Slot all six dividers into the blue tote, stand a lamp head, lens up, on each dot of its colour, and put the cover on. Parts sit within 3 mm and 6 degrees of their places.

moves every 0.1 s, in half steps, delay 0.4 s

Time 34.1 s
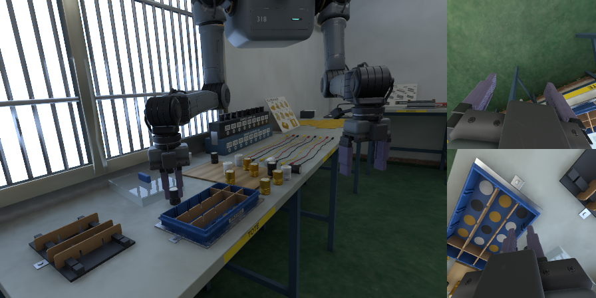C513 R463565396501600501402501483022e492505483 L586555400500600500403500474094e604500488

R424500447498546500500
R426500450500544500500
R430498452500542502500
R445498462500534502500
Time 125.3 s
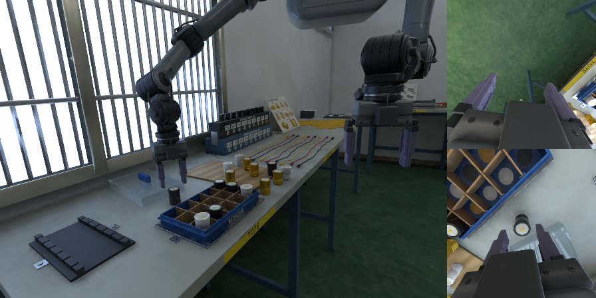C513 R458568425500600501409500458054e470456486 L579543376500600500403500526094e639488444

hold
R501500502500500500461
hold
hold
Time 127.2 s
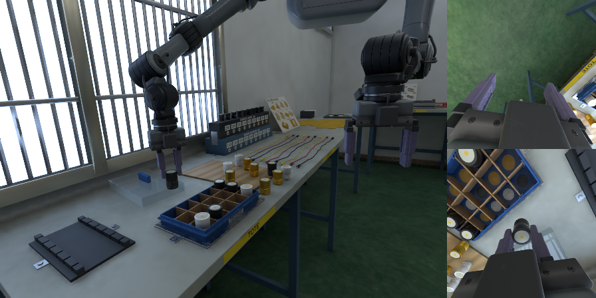C513 R460556413500600500409500458034e470455478 L579543376500600500403500526094e639488444

R502500484
hold
R500500500
hold
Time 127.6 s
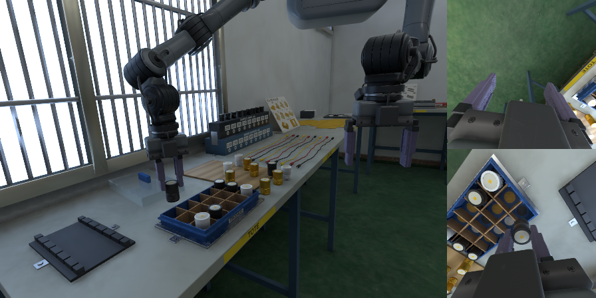C513 R464558396500600501409501458034e479456460 L579542376500600500403500526094e639488444

R500502500
R500512500
R502526499
R502544499
R502554499
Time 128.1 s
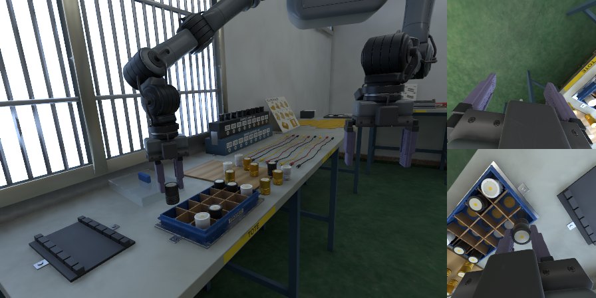C513 R464558394500600500409500458034e480456458 L579543376500600500403500526094e639488444

R502548499498500501500
R500534500498498501510
R498520501
R499510498
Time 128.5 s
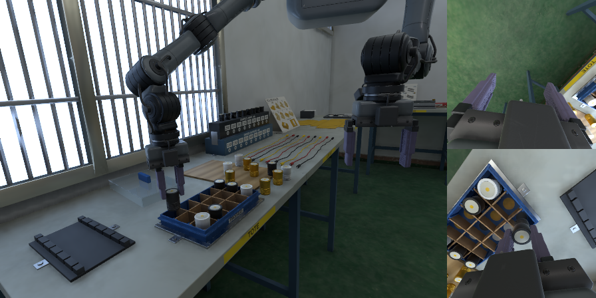C513 R464564394500600501409501458034e484457455 L579543376500600500403500526094e639488444

R499506498
hold
hold
hold
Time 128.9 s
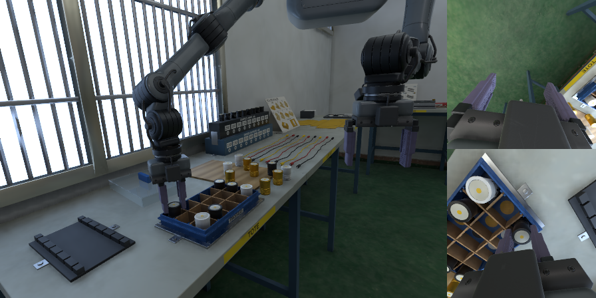C513 R464572394500600500410500457034e491459449 L579543376500600500403500526094e639488444

hold
hold
R500484500
R502470504500502500510
R507468523500506500500
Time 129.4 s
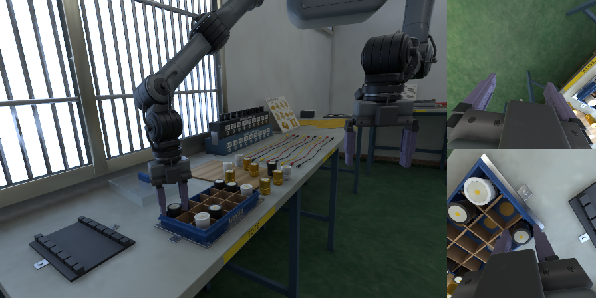C513 R464573394500600500410500457044e492459447 L579543376500600500403500526094e639488444

R517472543500508500500
R524478559500508500500
R532486573500512500500e457500591
R538496588501516497500
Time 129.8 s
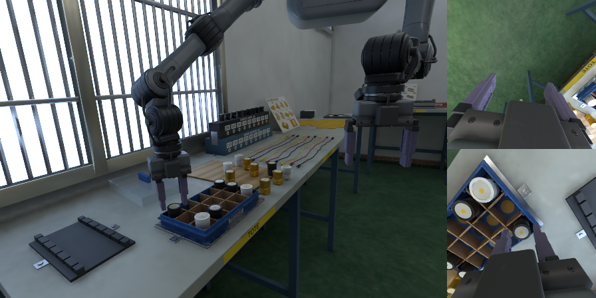C513 R464568395500600500409500459044e488459452 L579543376500600500403500526094e639488444

R543500595501516497500
R543500595499516498500
R542500593499516498500
R541500594500518500500
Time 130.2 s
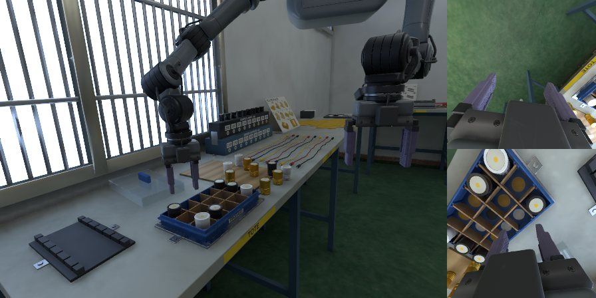C513 R470564410499600500406499467054e476460472 L579542376500600500403500526094e639488444

R541500594500518500500
R541502595499516498500
R541502594499516498500
R541500594500516500500
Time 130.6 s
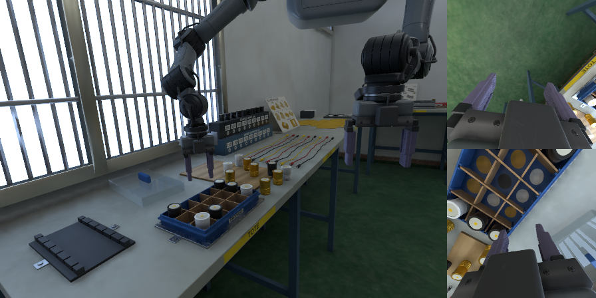C513 R479564431500600500402500479054e470458493 L579543376500600500403500526094e639488444

R541500594502516499500
R541500594502516499500
R540500592500516500500e488458533
R536500582499514498500
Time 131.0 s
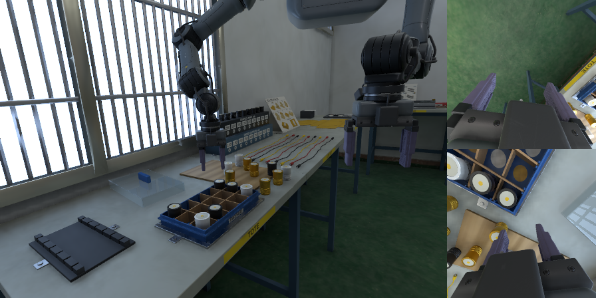C513 R488564452500600500400500492054e467451508 L579543376500600500403500526094e639488444

R524500559499510498500
R514500535500506500500
R506502515
hold
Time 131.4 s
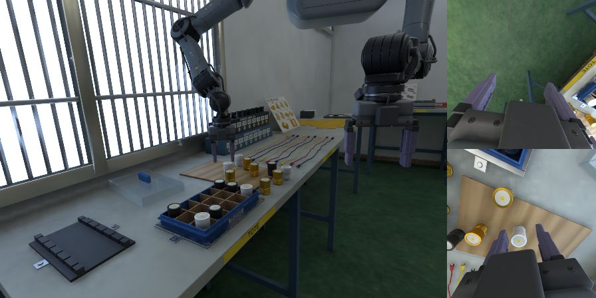C513 R497564473500600500400500505054e464442517 L579543376500600500403500526094e639488444

R500500500
hold
R502502499
R500510496
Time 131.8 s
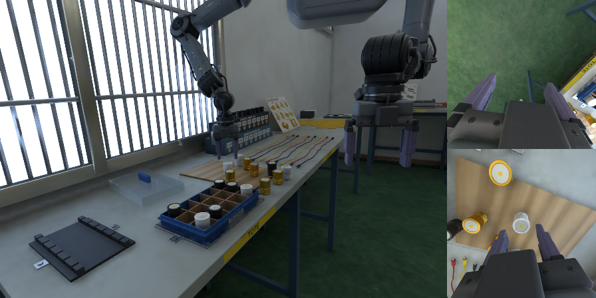C513 R499564480500600500400500509054e463439520 L579543376500600500403500526094e639488444

R499518492
R499528492
R498530494500502500460
R499522498500502500460
R500510500500500500460
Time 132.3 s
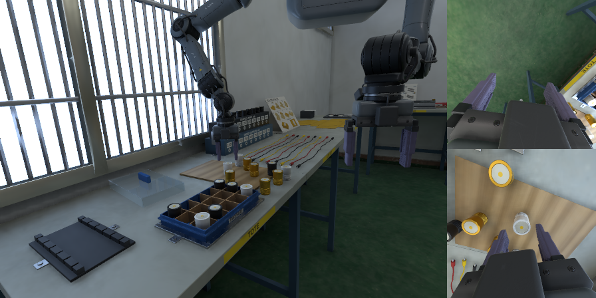C513 R499566479500600500400500509054e464440520 L579543376500600500403500526094e639488444

R500504500
hold
hold
hold
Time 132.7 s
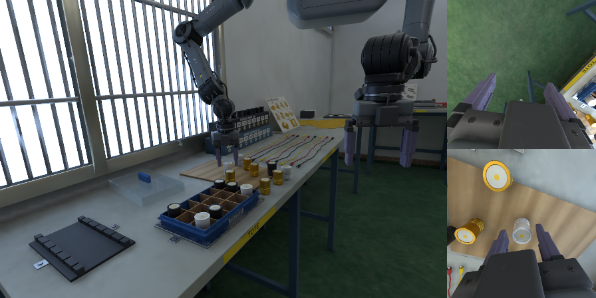C513 R499571479500600500400500509054e466445520 L579543376500600500403500526094e639488444

R500500500500500500460
R500500500500500500490
R500500500500500500490
R500500500500500500490
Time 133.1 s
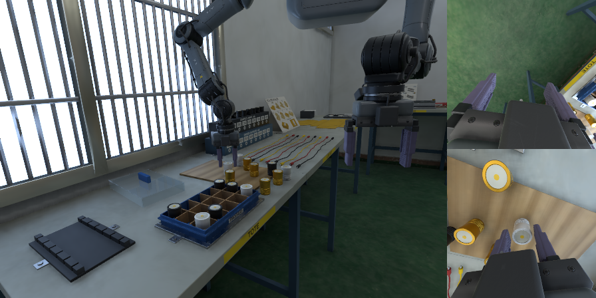C513 R499571478500600500400500509039e467445520 L579543376500600500403500526094e639488444

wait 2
R500484500
R499466498
R497442493
R498426479
R496444448
R493476414
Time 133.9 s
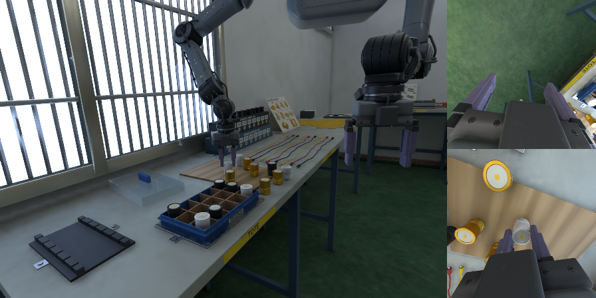C513 R499570478500600500400500509034e466444520 L579543376500600500403500526094e639488444

R495496398500500500500
R493502399
R491502400
R492502397
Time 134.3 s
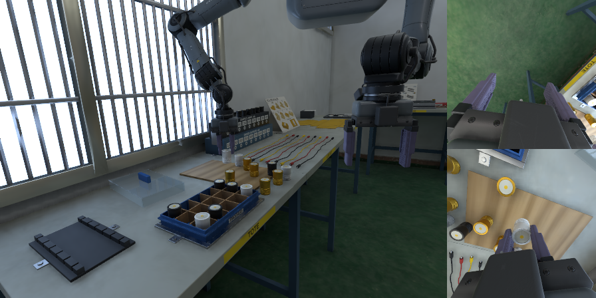C513 R498557473500600500400500509034e462437518 L579543376500600500403500526094e639488444

R492504397
R493504399
R493502404
R493502410
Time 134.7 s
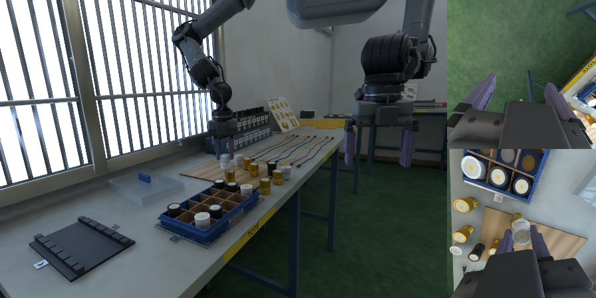C513 R497557450500600500400500509034e467451509 L579543376500600500403500526094e639488444

R494502433
R496502458
R497502482
hold
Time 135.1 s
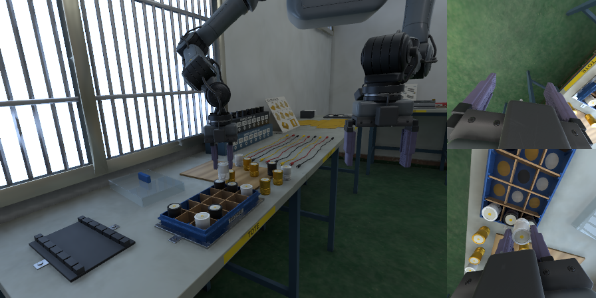C513 R496557428500600500400500509034e473462493 L579543376500600500403500526094e639488444

hold
hold
R500512500
R500526500
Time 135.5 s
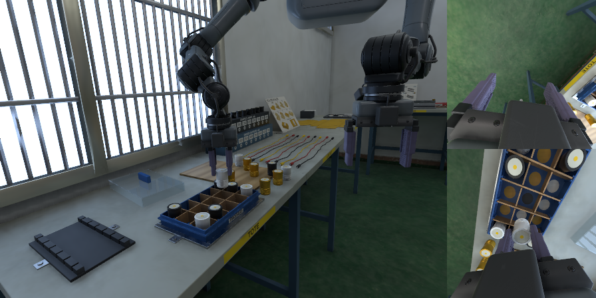C513 R495558417500600500400500509034e477464484 L579543376500600500403500526094e639488444

R501544502
R500554500
R500548500
R500532500498500501510
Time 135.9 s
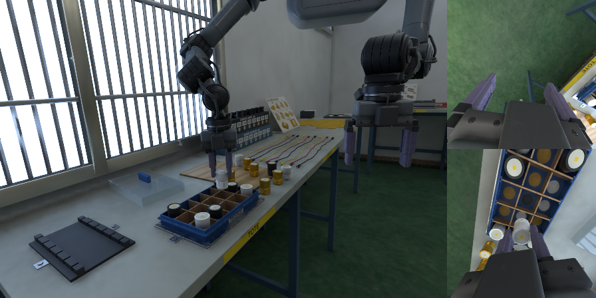C513 R495560417500600500400500509034e477465485 L579543376500600500403500526094e639488444

R500520500
R500512500
R499504498500500500500
R500500500
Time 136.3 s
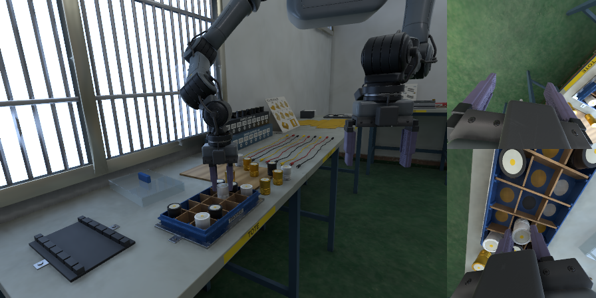C513 R495570417500600500400500509034e481468483 L579543376500600500403500526094e639488444

hold
hold
hold
hold
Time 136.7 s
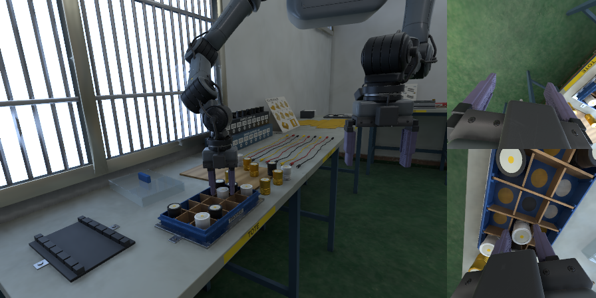C513 R495572417500600500400500509044e482469483 L579543376500600500403500526094e639488444

R500484500
R502468506500500500510
R505464533e474480530
R509466563
R515480589
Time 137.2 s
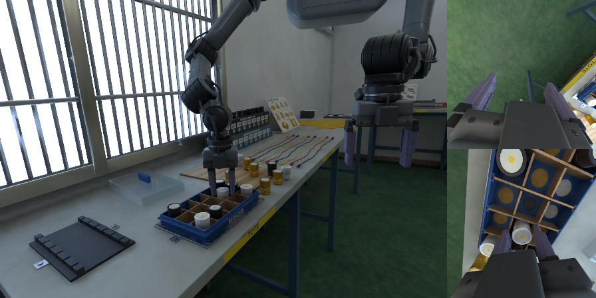C513 R495572417500600500400500509044e482469483 L579543376500600500403500526094e639488444

R521494597
R522500601
R520500600
R518502601
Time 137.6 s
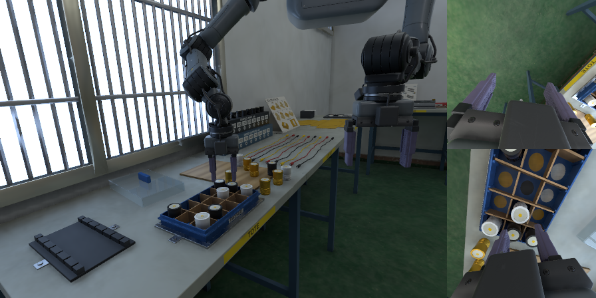C513 R497564427500600499400500509054e476465490 L579543376500600500403500526094e639488444

R520502600
R520500600
R520500600
R520500600
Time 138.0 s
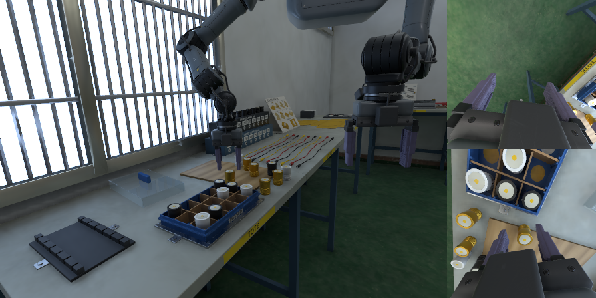C513 R501564449500600500400500509054e471458506 L579543376500600500403500526094e639488444

R520500602
R518500601
R519500598
R518500596
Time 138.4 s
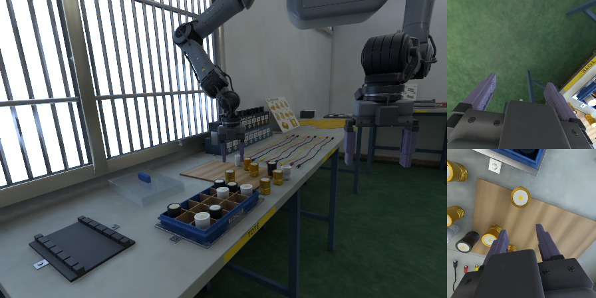C513 R505564472500600500400500509054e467447517 L579543376500600500403500526094e639488444

R518500590
R513502568
R509502542
R503500518
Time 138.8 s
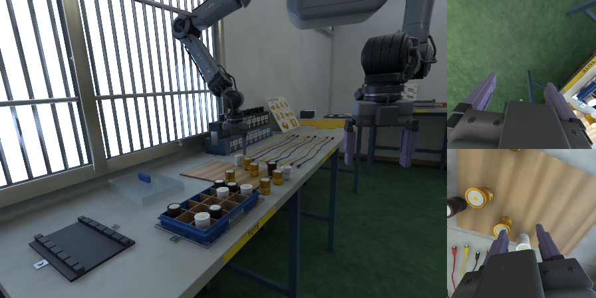C513 R509564495500600500400500509054e464438524 L579543376500600500403500526094e639488444

hold
R500500500
hold
R499502498
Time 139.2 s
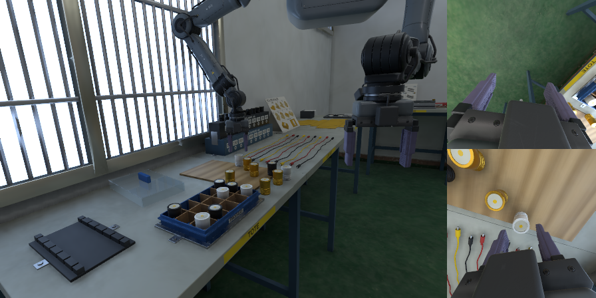C513 R511564508500600500400500509054e464434528 L579543376500600500403500526094e639488444

R500508494
R500516489
R501526491
R500532494500500500460
R500524496500500500460
R501512497500500500460
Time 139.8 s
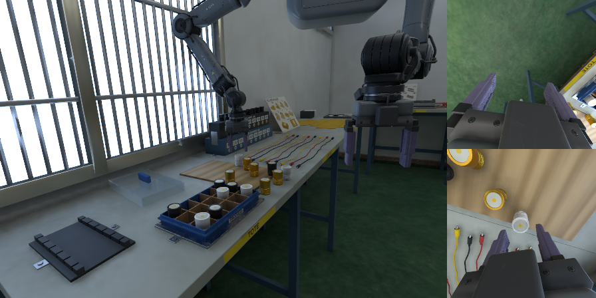C513 R511565508500600500400500509054e465435528 L579543376500600500403500526094e639488444

R500504500500500500460
R500502500500500500463
Re497500493
hold
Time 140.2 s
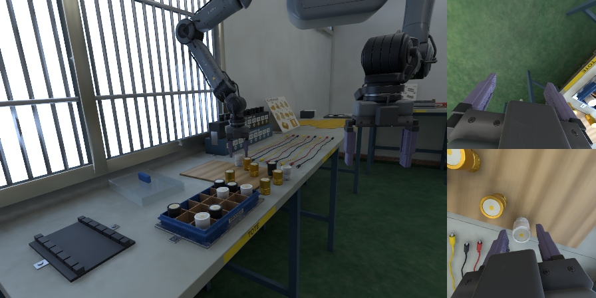C513 R511571506500600500400500509052e467440529 L579543376500600500403500526094e639488444

hold
hold
R500486500
R499466498
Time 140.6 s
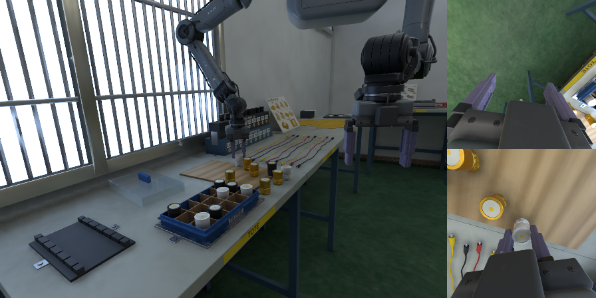C513 R511571506500600500400500509034e467440528 L579543376500600500403500526094e639488444

R494440492
R491426478
R481446447
R469476420
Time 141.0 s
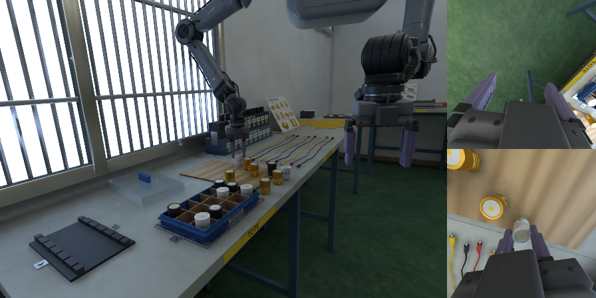C513 R511570506500600500400500509034e467439528 L579543376500600500403500526094e639488444

R466494406
R463500405
R464502402
R462502403
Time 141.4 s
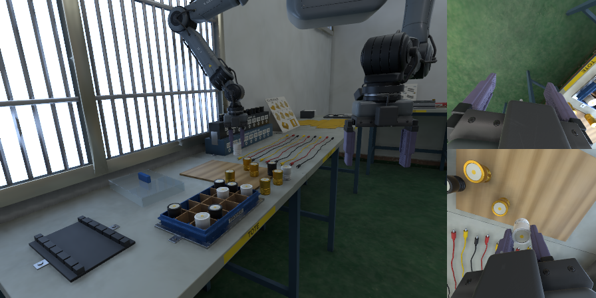C513 R509557500500600499400500509034e461429523 L579543376500600500403500526094e639488444

R464502402
R463502405
R463502405
R463502405
